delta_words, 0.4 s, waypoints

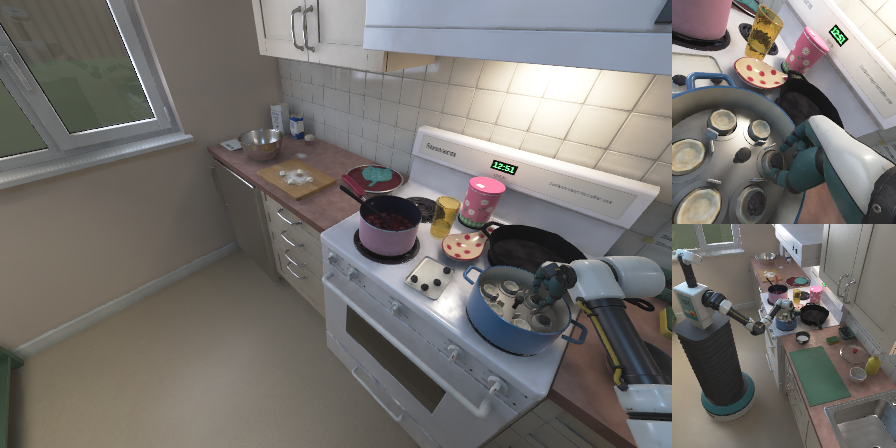R 521 559 414, 0 100 0, 20 0 98, 16, tips 15 25 125, 16 68 126, 6 44 74, -10 40 66, -21 39 59. Base. Head 2 38. Camera 1564, 0 62 79, 100 0 0

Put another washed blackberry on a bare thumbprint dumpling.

R left 30 up 60 away 10 tipnear 2 ccw 6 open 2t500498500i500503500m500500500r500500500l499500499 B500500500
